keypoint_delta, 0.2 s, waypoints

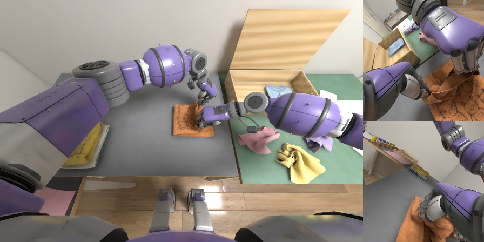R 93 486 233, -28 96 2, -96 -28 6, 0, tips 15 40 125, 22 52 126, 4 50 126, -13 47 122. L 100 486 362, -23 97 1, -97 -23 5, 0, tips 14 -40 125, 22 -50 126, 5 -50 125, -12 -47 122. Base. Head 0 62. Camera 571, 0 88 47, 100 0 0

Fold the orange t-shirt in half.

R511518499495498500496497500t505533484i497480490m501488494r500500500 L510517498498500502498500502t506464482i496521490m500509495r500499500 B500500500
